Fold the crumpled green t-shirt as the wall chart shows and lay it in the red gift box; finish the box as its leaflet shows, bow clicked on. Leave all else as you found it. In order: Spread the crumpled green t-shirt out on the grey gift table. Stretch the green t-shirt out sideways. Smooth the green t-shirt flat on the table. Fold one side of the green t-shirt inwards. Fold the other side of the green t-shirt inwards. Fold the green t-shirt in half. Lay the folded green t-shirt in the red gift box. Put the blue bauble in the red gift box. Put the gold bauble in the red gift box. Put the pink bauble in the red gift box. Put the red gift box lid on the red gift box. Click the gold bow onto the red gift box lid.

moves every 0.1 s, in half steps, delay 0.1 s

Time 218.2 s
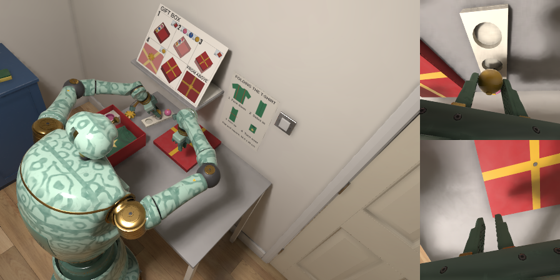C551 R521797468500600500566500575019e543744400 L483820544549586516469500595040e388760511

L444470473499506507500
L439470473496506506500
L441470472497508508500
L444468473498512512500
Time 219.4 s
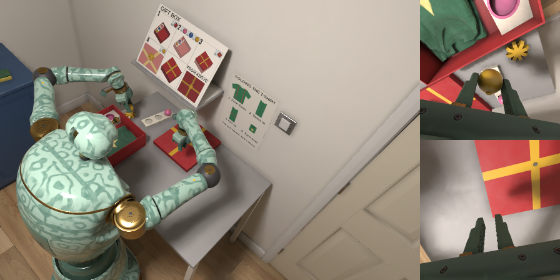C551 R521797468500600500566500575019e543744400 L446802527527596502497499600040e361746506

L442496469500520511500
L442498467501520513500
L442498467501520513500
L442498467500520511500
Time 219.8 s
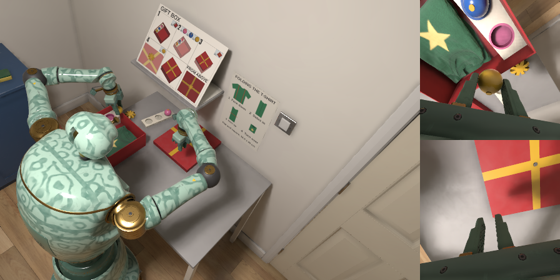C551 R521797468500600500566500575019e543744400 L433801521519598499512498599040e352746502

L441498466500518511500
L441498466503518512500
L443500465503520512500
L443500465500520511500
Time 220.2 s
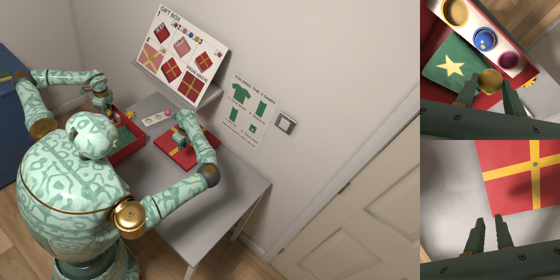C551 R521797468500600500566500575019e543744400 L421801513511599499527498596040e344747497

L445502464499516509500
L443506460501514508500
L440512457503512507500
L442518457503510507500
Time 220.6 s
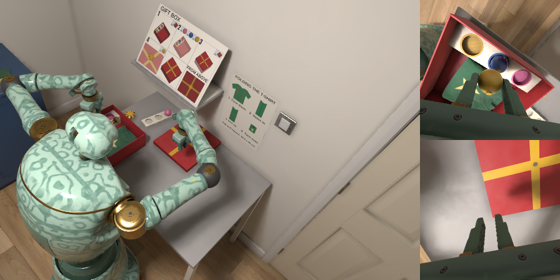C551 R521797468500600500566500575019e543744400 L408803505505600499537499593040e334749488

L450524462500510506500
L463528472500510506500e474512467
L479534485501506504500e487512484
Re502502499 L491538495501504502500e497508497
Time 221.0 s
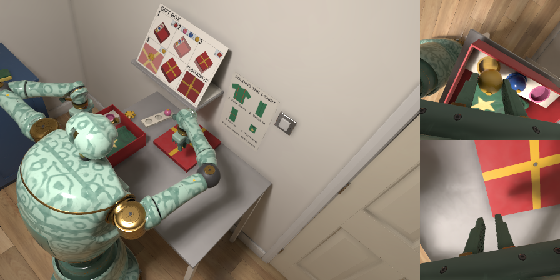C551 R521797468500600500566500575019e544745400 L399809499501600500544499590040e328752481

L497534499
L500528500
L500516500
hold
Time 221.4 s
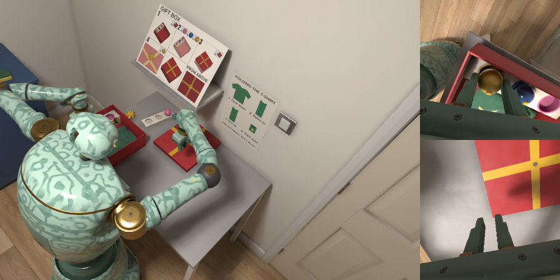C551 R521797468500600500566500575019e544745400 L399816499500600500545500589040e328752482

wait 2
L499500498
L499504498
L500506500
L500506500501498502500
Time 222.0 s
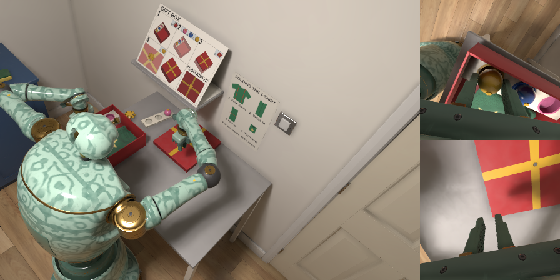C551 R521797468500600500566500575019e544745400 L399816499501600500545499590040e328752482

L499506498
L499506498498500501500
L497506499
hold
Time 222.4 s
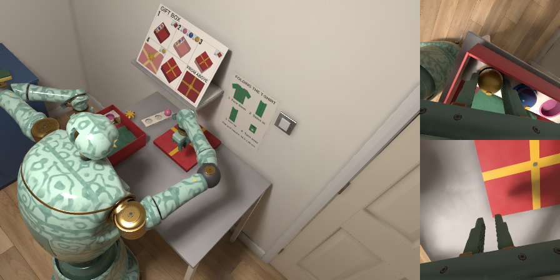C551 R521797468500600500566500575019e544745400 L399818499500600500544500590040e329752482

L499500498
hold
hold
L500500500500500500509
hold
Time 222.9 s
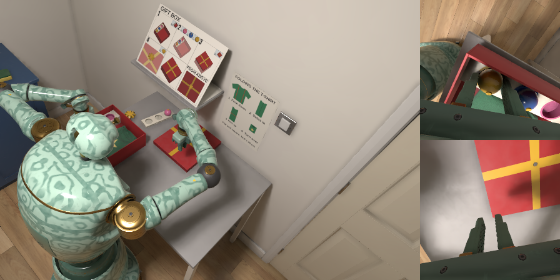C551 R521797468500600500566500575019e544745400 L399818499500600500544500590040e329752482

hold
hold
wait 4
L499484498
L499470498
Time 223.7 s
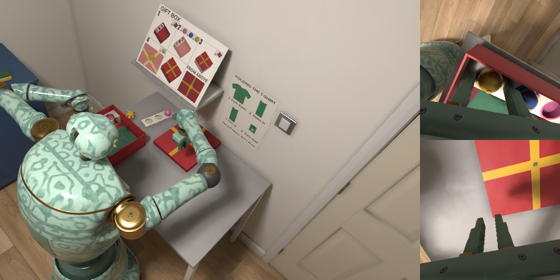C551 R521797468500600500566500575019e544745400 L399817499500600500544500590049e328752482

L499460498
L500454500500498500500
L508460503499492496500
L519470510498486490503
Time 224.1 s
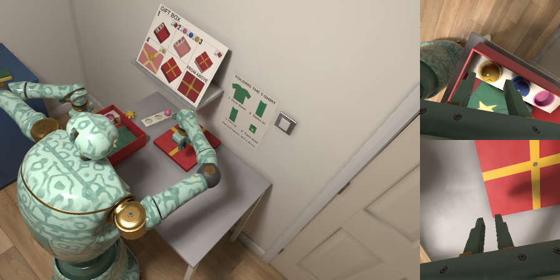C551 R521797468500600500566500575019e544745400 L399808499501600500541500591049e328752482

L537476522497484488500
L553480530496484489500
L562482537496482489500
L568486541497482486500
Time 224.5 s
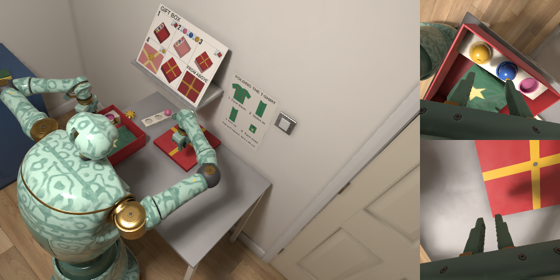C551 R521797468500600500566500575019e544745400 L410803505510599497529500596052e334750489

L566490540497482486500e542484539
L561494538497482486500e537484533
L558498537500482485500e532490526
L558500537500482483500e526492522
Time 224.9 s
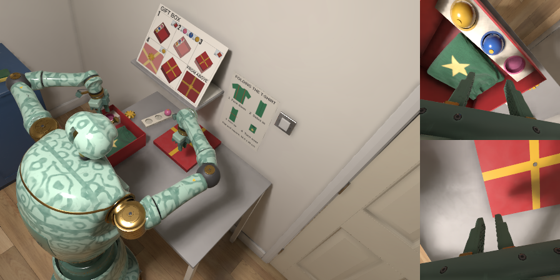C551 R521797468500600500566500575019e543744400 L425802514521598497515499599052e343747496

L557502535500482483500
L555502536501482482500
L555502534501484482500
L557504535502484484500
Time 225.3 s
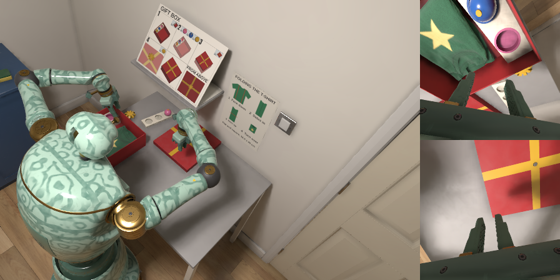C551 R521797468500600500566500575019e544744400 L437803522533594500502499600052e349747501

L557506535502482484500
L555506536501482482500
L555506534501484482500
L555508534501484482500
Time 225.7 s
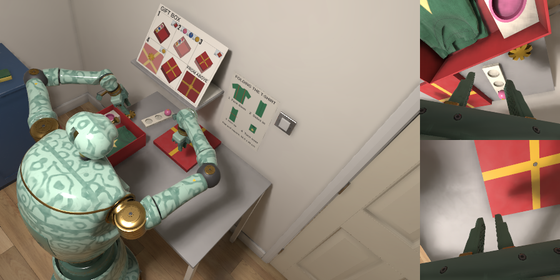C551 R521797468500600500566500575019e544744400 L450804530544590506489499599052e357748505

L554508532501486487500
L551510531502490488500
L552512533504492490500
L552516533504492490500
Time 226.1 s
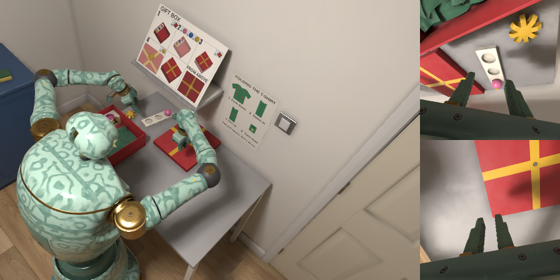C551 R521797468500600500566500575019e544744400 L463807537551585510480500598052e366750508

L551518531504492490500
L551520529503494492500
L551522529503494492500e547512509
L551524531504492490500e546514507
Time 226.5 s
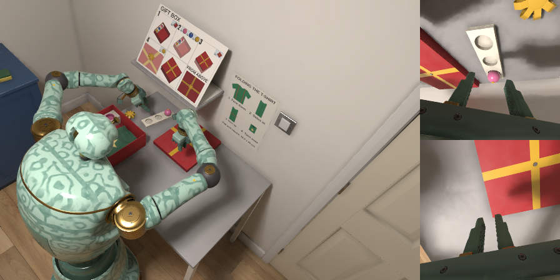C551 R521797468500600500566500575019e544744400 L475811544556581514475500597052e376753511

L551526529504492490500
L548528528503492492500
L545528527503492492500
L542526524503494492500
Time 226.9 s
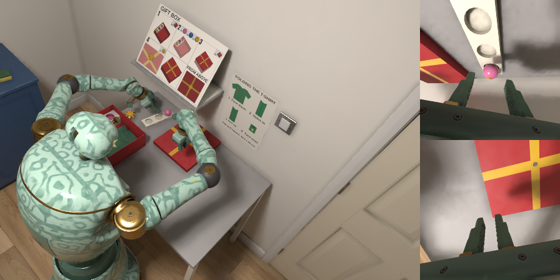C551 R521797468500600500566500575019e544744400 L486817550561577519470500595052e387758511

L532520520503496492500
L520514513502496495500
L509508505
hold
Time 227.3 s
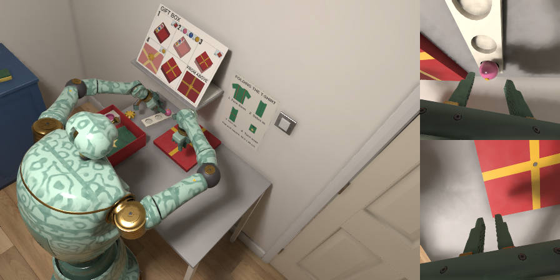C551 R521797468500600500566500575019e544744400 L491821553563575522467500594052e393761511

L500498500502500499500
hold
L499500498
L502504499
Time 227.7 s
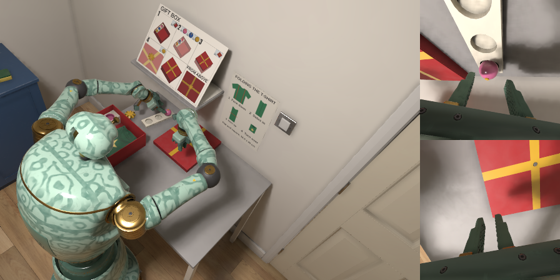C551 R521797468500600500566500575019e544744400 L491821553563574522467500594052e393761511

L505508502
L512512502
L516516502
L519518503
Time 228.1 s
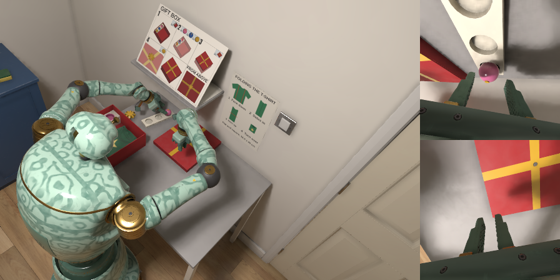C551 R521797468500600500566500575019e544744400 L494824554563574522467500594052e396763510

L518518501
L512514504502502499500
L510508503
hold
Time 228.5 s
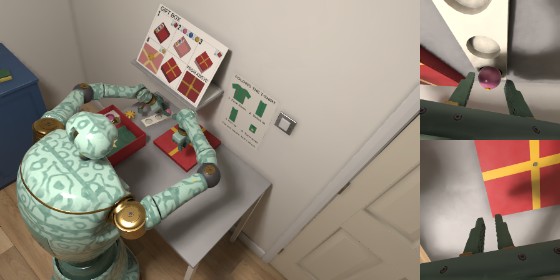C551 R521797468500600500566500575019e544744400 L497827555563574522468500595052e400766509

hold
hold
L500500500
L503504501
L504504500500498500500
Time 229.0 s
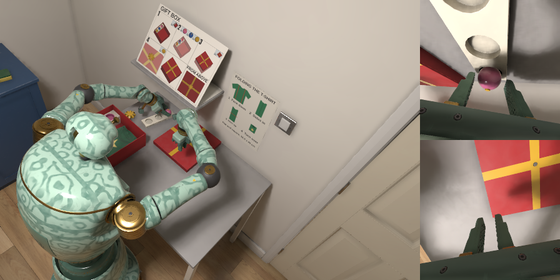C551 R521797468500600500566500575019e544744400 L497828555564574522468500595052e401766509

L504504500
L503504501
L502502499
hold
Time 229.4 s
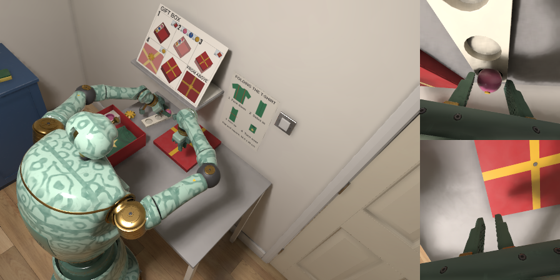C551 R521797468500600500566500575019e544744400 L498829555563574522467500594052e402767509

L499498498
hold
L500498500498500501497
L500498500498500501496
L499498498
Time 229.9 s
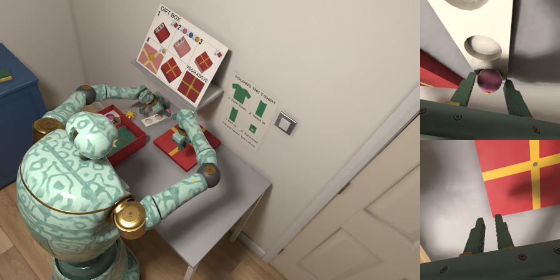C551 R521797468500600500566500575019e544744400 L498829555563575522467500594048e403767509

L499498498500500500497
hold
L499498498500500500497
hold
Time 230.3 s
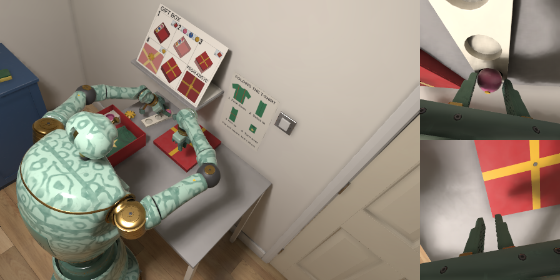C551 R521797468500600500566500575019e544744400 L498829555563575522467500594042e403767509

L499498498502500499497
hold
L498500501500500500500
hold
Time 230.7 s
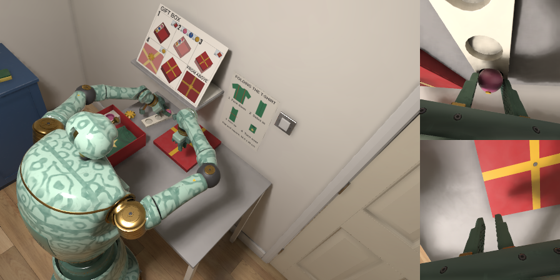C551 R521797468500600500566500575019e544744400 L498829555563574522467500594040e402767509

hold
hold
L499486498
L499474496
L496466495501502502500
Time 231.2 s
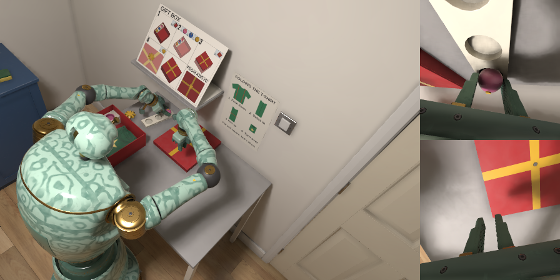C551 R521797468500600500566500575019e544744400 L498827555563574522467500594040e402765509

L491464493499504503500
L476468488498504505500
L459474480497502508500
L446476474497504508500
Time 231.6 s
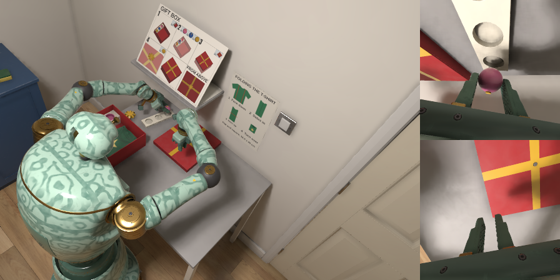C551 R521797468500600500566500575019e544744400 L494820553561577520469500595040e395760511

L437480471497504508500
L433482469497504508500
L433482467497504510500
L438478469496508512500
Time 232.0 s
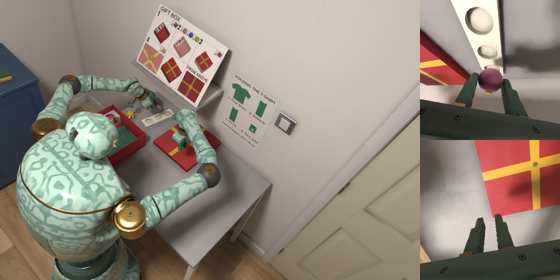C551 R521797468500600500566500575019e544744400 L481816547557580517472500596040e381755511

L443474471495512515500
L445472470496516517500e465468494
L445470470497518519500
L443468471497518519500
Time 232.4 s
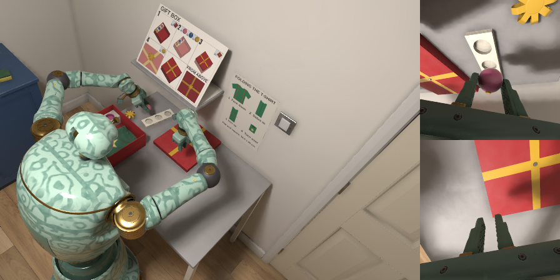C551 R521797468500600500566500575019e543744400 L468810541549587511481499598040e373749510

L443470471497516519500
L446476472497516520500
L446480474497518520500
L445488477497520519500
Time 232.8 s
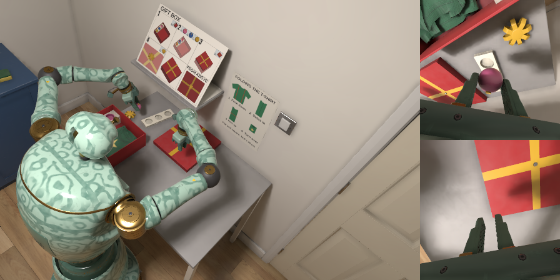C551 R521797468500600500566500575019e543744400 L456804535537593504493498600040e366745508

L444496477499522518500
L439502477501524519500
L435504479503524518500
L433504479503526518500
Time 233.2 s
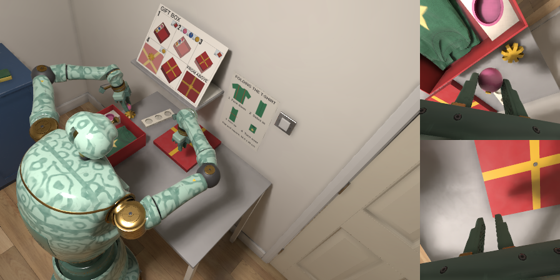C551 R521797468500600500566500575019e543744400 L443804530524597499510498599040e360743506

L434506481503526518500
L439508483503526518500
L447510487502526516500
L459512489502526516500
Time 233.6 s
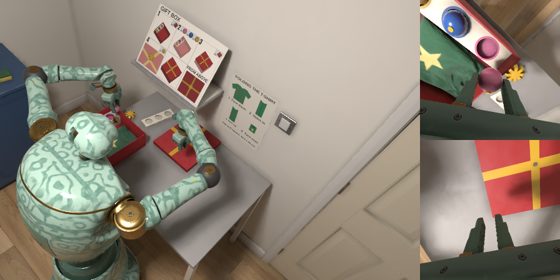C551 R521797468500600500566500575019e543744400 L429805527511599499530498595040e354743503

L469512493504524516500
L483522496503516512500
L495532498500508506500
L498534501501502504500e506500504
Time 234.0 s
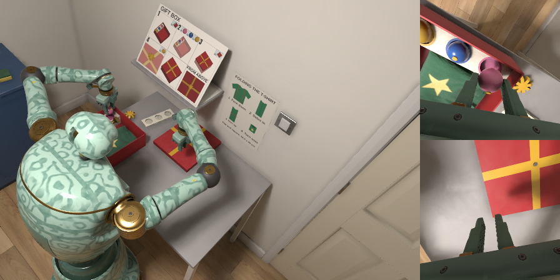C551 R521797468500600500566500575019e543744400 L423810525501600500544500590040e354744503

L498528501
L499514498500500500500
hold
hold
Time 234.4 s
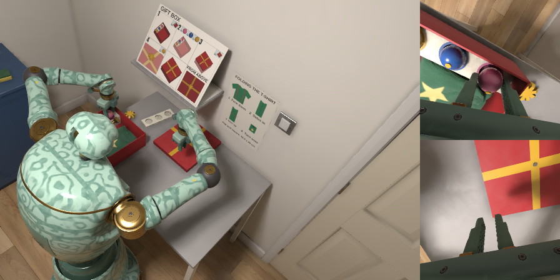C551 R521797468500600500566500575019e544744400 L423815526500600500544500590040e355744504

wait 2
L500500500
L500504500
L501506497
L501506497
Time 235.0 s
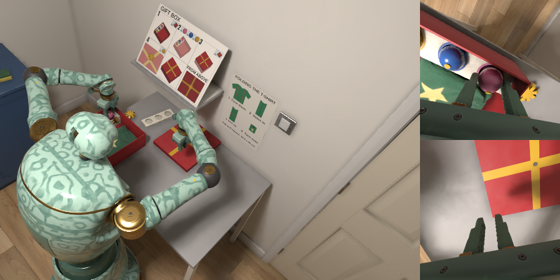C551 R521797468500600500566500575019e544744400 L423816526500600500544500590040e355744504

L500508500
L500508500
L499506498
L499506498
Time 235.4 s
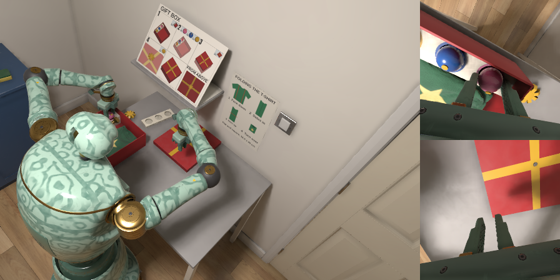C551 R521797468500600500566500575019e544744400 L423817526500600500544500590040e356745504

L499504498501500497500
hold
hold
L500500500500500500509
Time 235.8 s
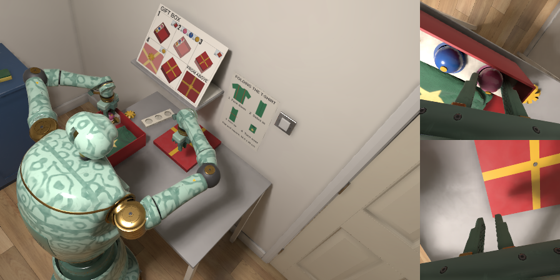C551 R521797468500600500566500575019e544744400 L423818525501600500544499590040e355745504

hold
hold
hold
L499498498
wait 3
L499486498
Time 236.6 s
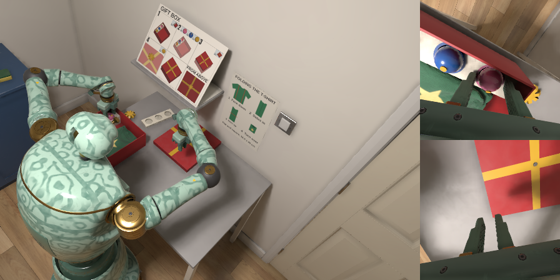C551 R521797468500600500566500575019e544744400 L423818525501600500544499590049e355745504

R502500499500500500503 L499472498
L499460498501500502500
R504500499500500500503 L499452498
R506502500 L504452499500500500500
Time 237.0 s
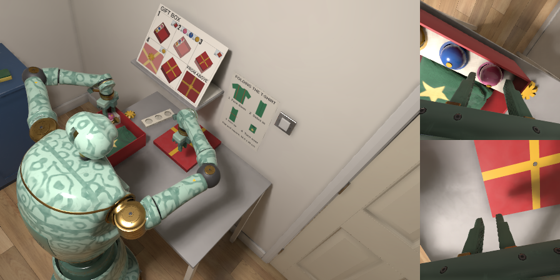C551 R521797468500600500566500575024e544745400 L423811525500600501544499590049e354743503

R506504500500500500505 L509456496499502498500
R508504499 L523464493500506496500
R512502497500500500505 L541468490502506495500
R514504497 L557472486504506494500
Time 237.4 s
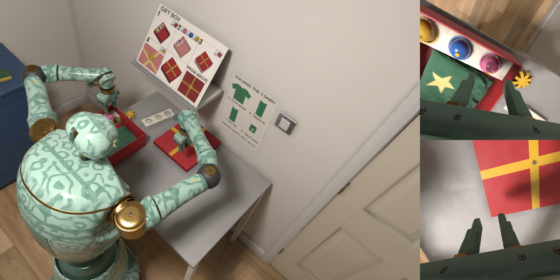C551 R523798468500600500566500575035e544745400 L427802524502600501546498589049e357741504

R516506496500500500505 L567476484503506492500
R516506496 L569484485501506493500
R516506498502500499506 L568490486503506492504e549484515
R518508497 L564494487505506491500
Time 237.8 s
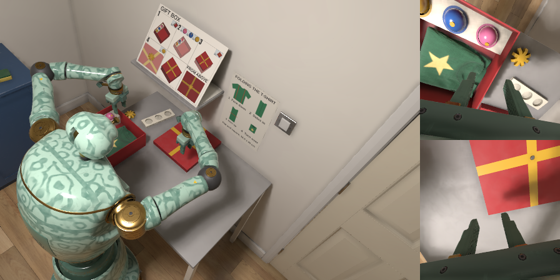C551 R527800467500600500566500575046e545747398 L442798521507600503550494586049e367737508

R516508496501500502506 L559500491505506491503
R516510498 L560506493504508490500
R518512497501502502505 L560510493504508490504
R520514496 L561514495505506491500
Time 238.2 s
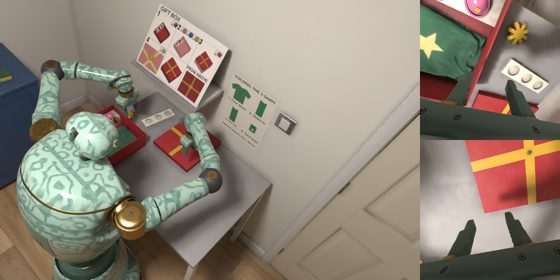C551 R531802467499600501566500575057e546749397 L456799519514599506554487583060e377737510

R520514496503500501506 L561516495507506491503
R521516498503500501500 L559520496507508491500
R521518498503500501509 L558520498505506491508
R521520498 L556522499505506491500
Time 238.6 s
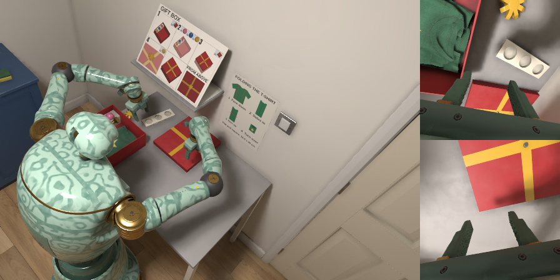C551 R536806466498600502566500575072e548752395 L469803518521597509558481579071e387740511

R523520499501500502511 L554524500504506490511
R522524500501500504500 L552528501503506490500
R522530500503500503511 L551532503503506492511
R523534499 L546538503504506494500
